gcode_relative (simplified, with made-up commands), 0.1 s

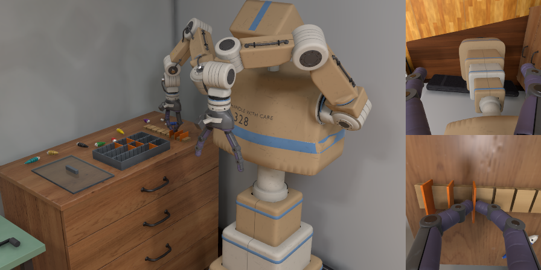R -142 -620 39, 0 0 -100, 1 -100 0, 0, tips 0 -7 146, 0 8 146. L 401 81 294, 0 0 -100, 0 -100 0, 126, tips 0 75 146, 0 -74 147. Base. Camera 1336 832 856, -70 -60 -38, -65 76 0

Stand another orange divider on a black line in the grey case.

T1 G91 G1 X0.1 Y0.4 Z6.2
T1 M100 (thumb) 0.0 1.3 -0.8
T1 M100 (index) 0.0 -1.7 -0.8
